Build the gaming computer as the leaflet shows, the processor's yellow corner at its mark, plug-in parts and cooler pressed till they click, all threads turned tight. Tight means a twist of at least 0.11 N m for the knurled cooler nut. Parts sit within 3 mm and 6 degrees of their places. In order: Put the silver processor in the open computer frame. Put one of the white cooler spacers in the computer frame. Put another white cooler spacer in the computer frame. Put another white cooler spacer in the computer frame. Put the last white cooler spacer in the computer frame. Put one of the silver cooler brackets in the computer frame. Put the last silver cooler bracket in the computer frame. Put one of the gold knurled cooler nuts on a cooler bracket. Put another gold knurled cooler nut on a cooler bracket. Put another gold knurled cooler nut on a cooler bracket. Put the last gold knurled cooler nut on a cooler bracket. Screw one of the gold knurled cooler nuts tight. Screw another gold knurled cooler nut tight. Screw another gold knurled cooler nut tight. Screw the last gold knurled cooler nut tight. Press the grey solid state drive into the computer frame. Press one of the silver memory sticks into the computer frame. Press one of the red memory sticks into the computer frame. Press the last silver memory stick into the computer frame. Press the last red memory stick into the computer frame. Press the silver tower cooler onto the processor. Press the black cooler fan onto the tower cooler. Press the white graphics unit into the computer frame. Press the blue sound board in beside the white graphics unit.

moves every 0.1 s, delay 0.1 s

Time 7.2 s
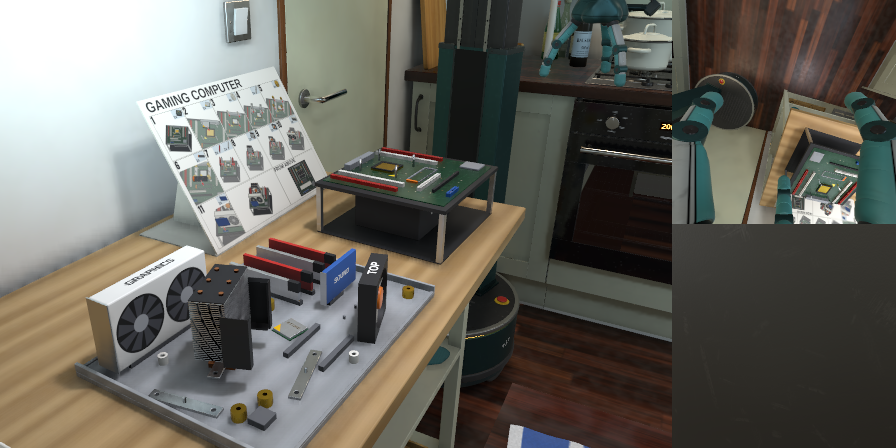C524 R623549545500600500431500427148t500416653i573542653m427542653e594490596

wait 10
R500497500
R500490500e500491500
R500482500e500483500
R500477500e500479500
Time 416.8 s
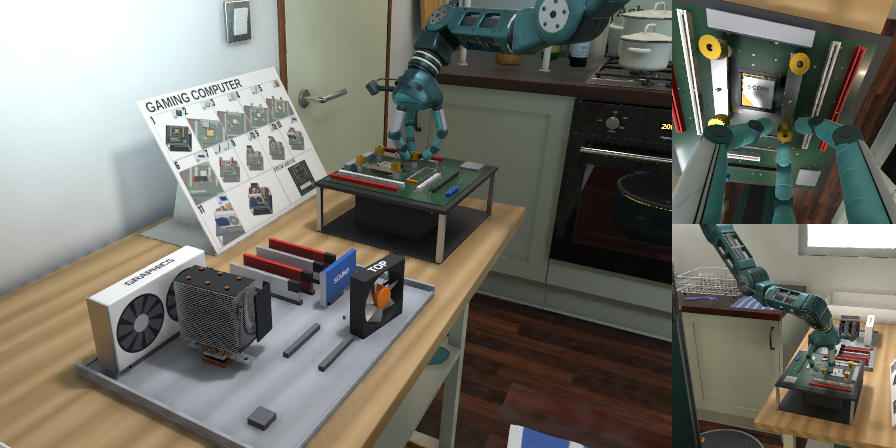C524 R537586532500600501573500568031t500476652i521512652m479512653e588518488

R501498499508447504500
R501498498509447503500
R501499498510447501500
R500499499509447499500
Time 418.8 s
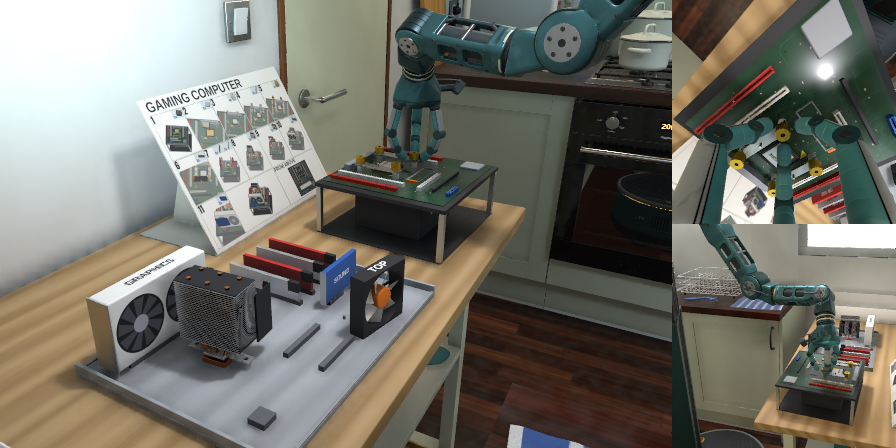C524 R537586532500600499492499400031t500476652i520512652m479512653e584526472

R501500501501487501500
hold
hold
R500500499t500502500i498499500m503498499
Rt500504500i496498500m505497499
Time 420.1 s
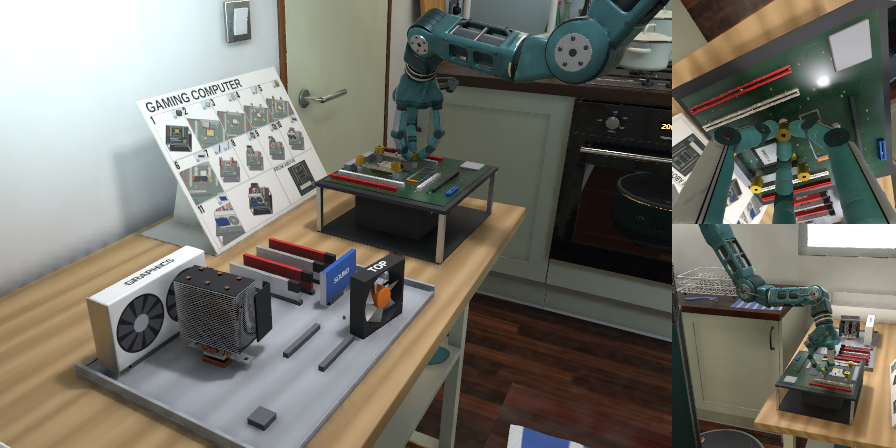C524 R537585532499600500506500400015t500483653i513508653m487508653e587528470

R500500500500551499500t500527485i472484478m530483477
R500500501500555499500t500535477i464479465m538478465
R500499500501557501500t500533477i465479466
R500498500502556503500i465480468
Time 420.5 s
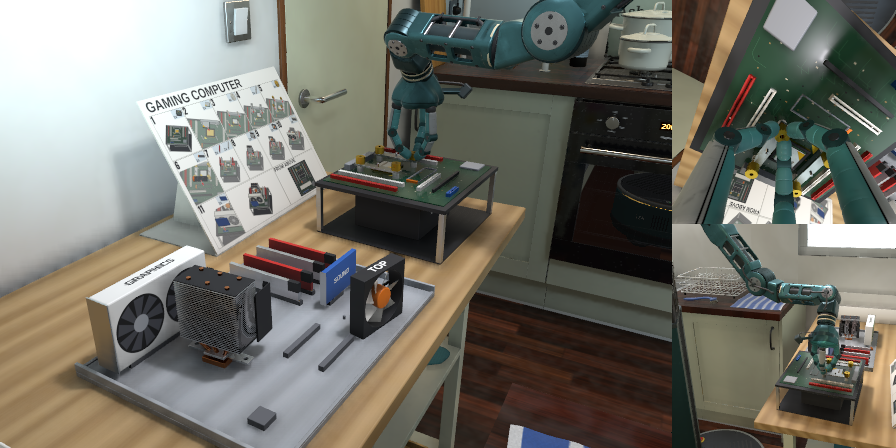C524 R537586532500600500443499418010t500485652i511506651m488507651e578520476

R501498500503556506500t500531478
R501497499504556509500
R501497499503556510500
R501497500501555510500t500530479m538477464
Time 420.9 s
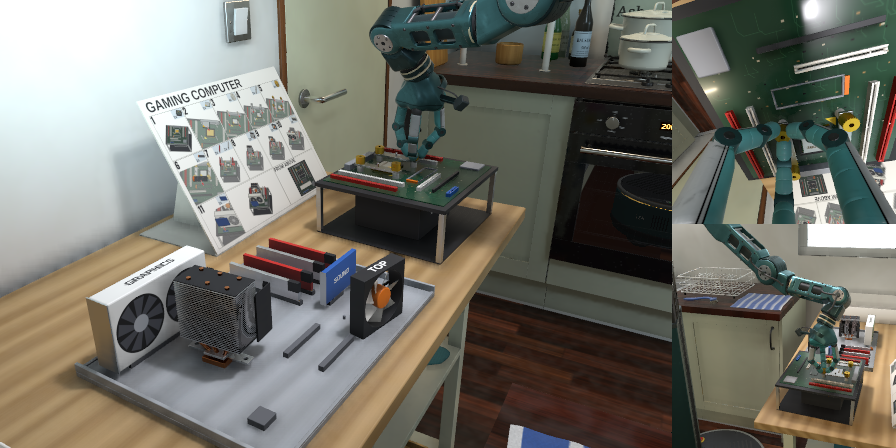C524 R537586532493600507401495484010t500486651i510506651m488507652e571510483

R501497500498556509500
R501497500496556509500
R501497500494556508500t500529480m539477462
R501497500493556508500
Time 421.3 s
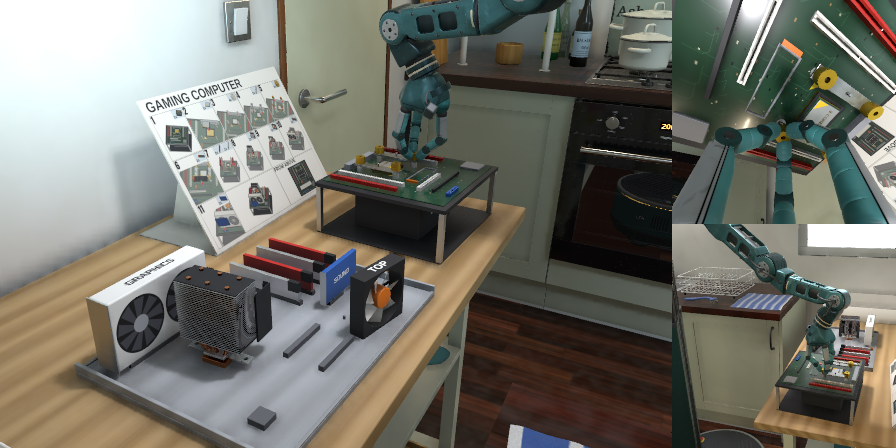C524 R537586532489598513422483560010t500487650i510506651m487507652e573506489

R501497500492556506500
R501497500491555504500
R501498500490555501500
R501498500490556499500
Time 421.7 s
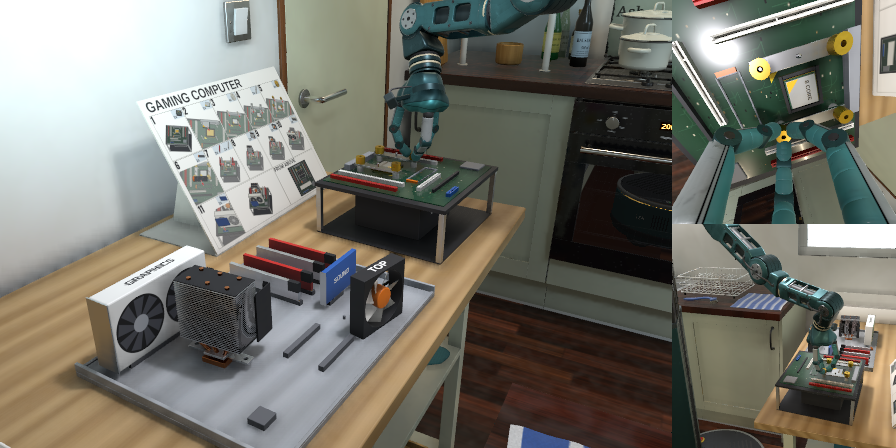C524 R537586532492599511490488599010t500487650i511506651m488507652e579507493

R501498500491556498500i465480467m538477464
R501499500493556498500
R501499499496556499500i465481467m538477463
R501498498499556500500
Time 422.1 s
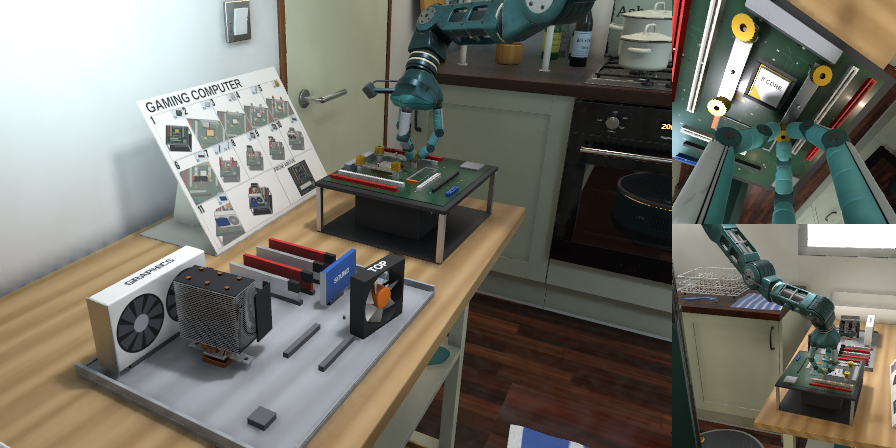C524 R537586532501600501564499577010t500487651i510506651m488507652e585512492

R501498497501549501500
R501498497501540501500t499529480i465481468m538477463
R501498497501535501500
R500498497501535501500
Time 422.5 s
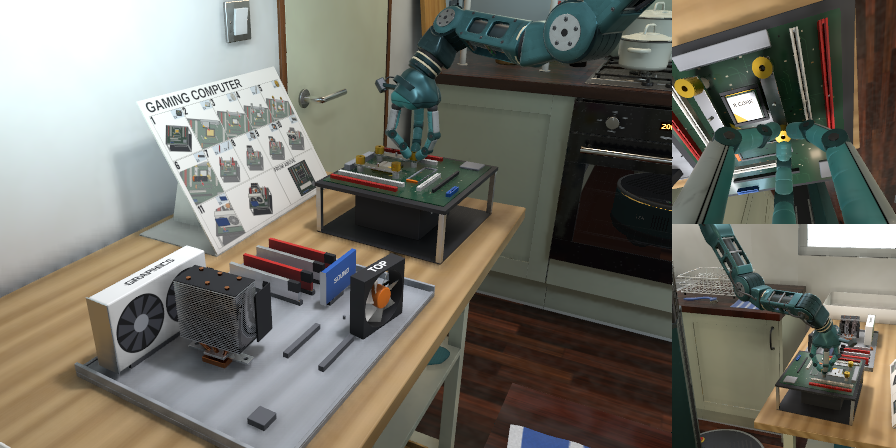C524 R537586532501600499598499517010t500486651i510506651m488507652e592524482

R500498497501535501500
R500498497501535501500t499529480i465481468m538477462
R500498497501534500500t499529480i465481468m538477463
R499498498502531500500t499530480i465481468m538477463
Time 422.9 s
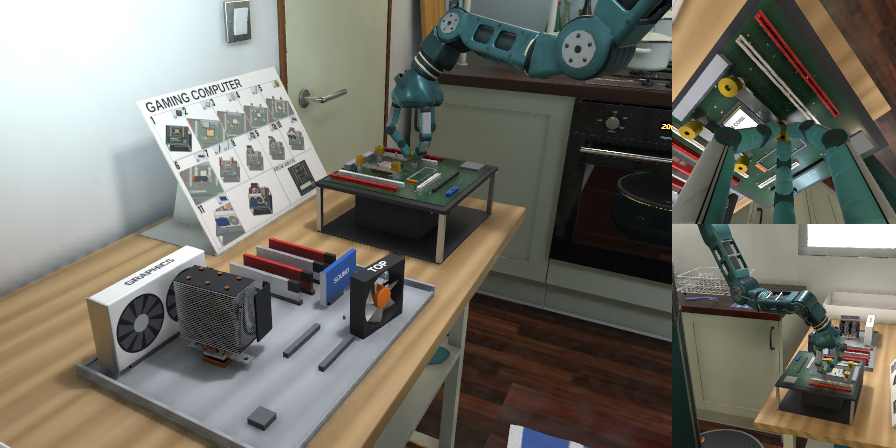C524 R537586532500600498595499468010t500486651i510506651m488507652e594529475

R498498499502520501500t499532479i465482469m535478466
Rt499533479i466482469m534479467
R497498501501502500500t499533478i466481469m533479468
Rt499533478i466481469m533479468
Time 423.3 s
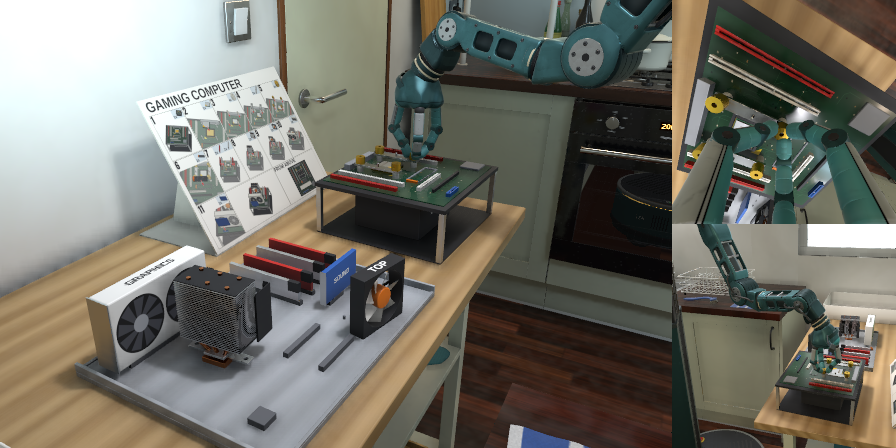C524 R537586531500600499582500443009t500483652i510506651m491505651e595531472

Rt499533478i466481469m533479468
Rt499526485i473485479m526483478
R498498501t500509496i490494494m510493494
Rt500499500i500500501m499500500
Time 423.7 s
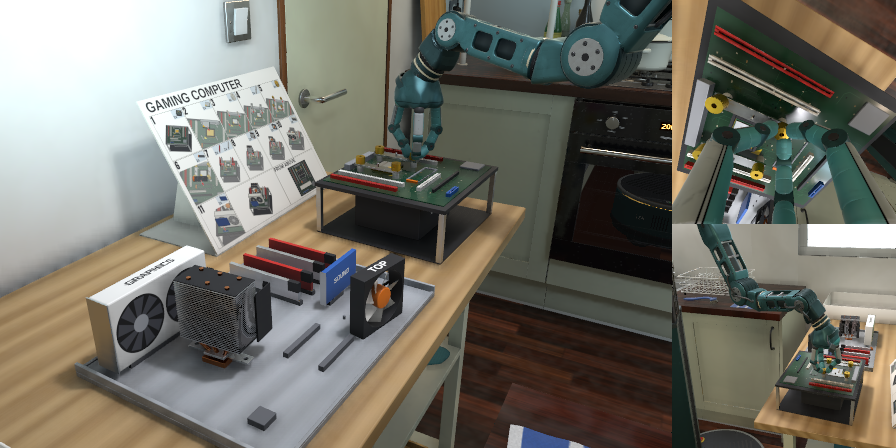C524 R537586531500600499582499442009t500483652i510506651m491505651e594531472

R498499501501500500500t500499500i501500500
R498497501t500499499i501500499m499501499
R498486501t500498499i501500498m499501499
R499476501t500494500i505503499m494503500
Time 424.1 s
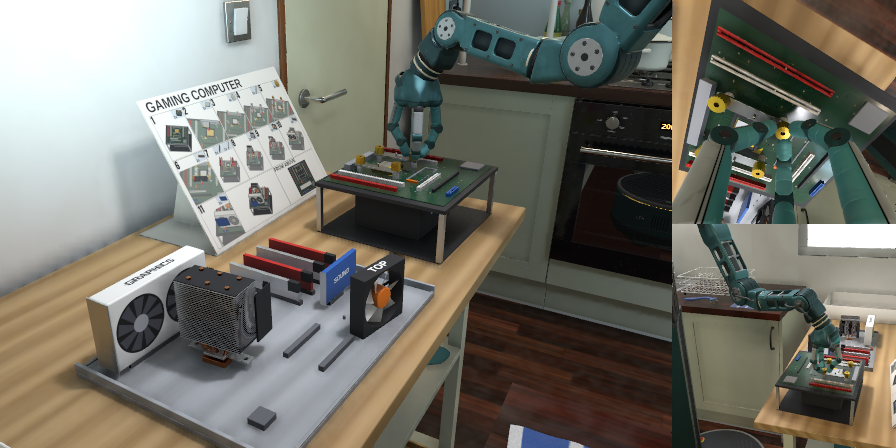C524 R537585531500600499582499442015t500481652i514508652m488507651e594531472

R500481501i507504501m492505501
Rt500497501
hold
Rm498501501
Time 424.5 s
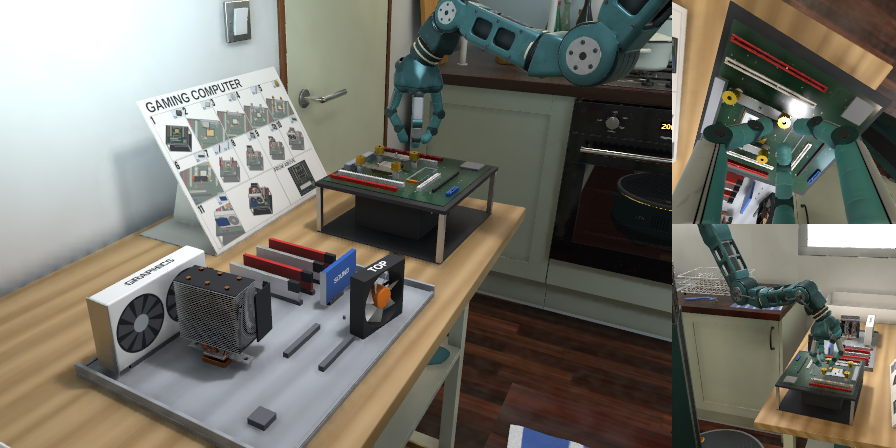C524 R537579532500600499582500442029t500476652i519511652m481511652e594530472

R500500500
hold
B504500500
B515500500
B531500500
